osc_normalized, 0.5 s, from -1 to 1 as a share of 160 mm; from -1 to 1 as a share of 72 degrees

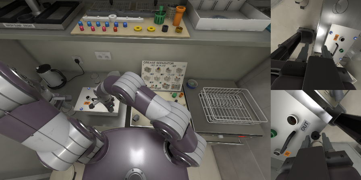R 315 196 208, -1 0 -100, -70 -71 1, 42. L 220 397 356, 1 0 -100, 100 0 1, 48. Base. Camera 12 6 903, 55 1 -83, 3 -100 0

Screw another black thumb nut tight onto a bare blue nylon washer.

[-0.057, -0.566, 0.361, 0.000, 0.000, 0.000, 0.11, 0.068, -0.564, -0.252, -0.002, 0.000, 0.000, -0.01, 0.000, 0.000, 0.000]
